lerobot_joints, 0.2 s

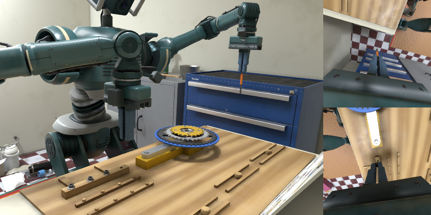R joints 86 57 -76 116 -88 100 -33, 405 -233 104, 1 0 -100, 100 4 1, 8. L joints 144 62 -126 102 115 -98 125, 408 346 233, 0 0 -100, -100 -3 0, 4. Torso joints 323. Base. Camera 875 -647 321, -64 73 -23, 75 67 4
{"right_j1.pos": 85.9, "right_j2.pos": 56.7, "right_j3.pos": -76.5, "right_j4.pos": 116.1, "right_j5.pos": -88.0, "right_j6.pos": 99.8, "right_j7.pos": -33.2, "right_grip.pos": 7, "left_j1.pos": 144.1, "left_j2.pos": 62.2, "left_j3.pos": -126.4, "left_j4.pos": 102.0, "left_j5.pos": 115.1, "left_j6.pos": -98.4, "left_j7.pos": 125.3, "left_grip.pos": 4, "t1.pos": 323.0, "forward.pos": 0.0, "left.pos": 0.0, "turn_left.pos": 0.0}

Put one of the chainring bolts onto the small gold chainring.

{"right_j1.pos": 86.4, "right_j2.pos": 49.5, "right_j3.pos": -76.5, "right_j4.pos": 115.6, "right_j5.pos": -87.6, "right_j6.pos": 100.8, "right_j7.pos": -56.5, "right_grip.pos": 0, "left_j1.pos": 143.9, "left_j2.pos": 62.3, "left_j3.pos": -126.5, "left_j4.pos": 102.2, "left_j5.pos": 114.9, "left_j6.pos": -98.1, "left_j7.pos": 125.4, "left_grip.pos": 0, "t1.pos": 324.6, "forward.pos": -0.1, "left.pos": -0.1, "turn_left.pos": 0.0}
